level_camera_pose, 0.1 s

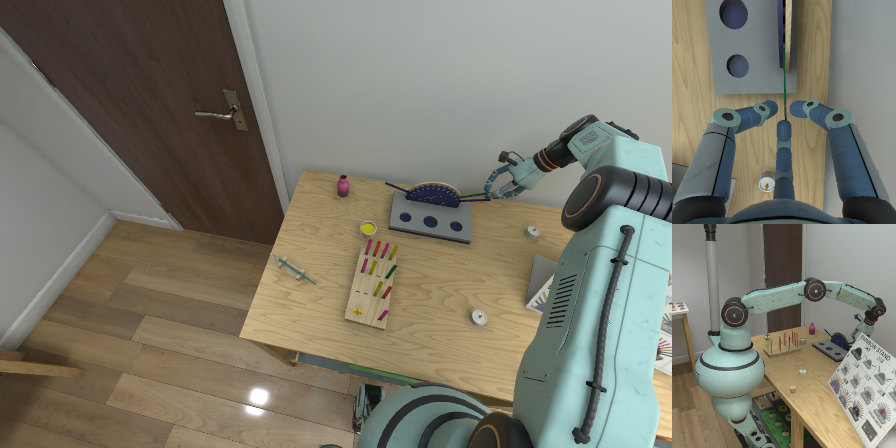R 479 636 528, -39 92 10, 64 19 74, 17, tips 0 -16 147, 14 8 147, -14 8 146. Base. Head 12 57. Camera 756, 0 84 54, 100 0 0
R620659382461592510564519574017t500500500i500500500m500500500 B500500500 E500500

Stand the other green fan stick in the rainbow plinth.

R622656381462592510565519574017i500501500 E499499
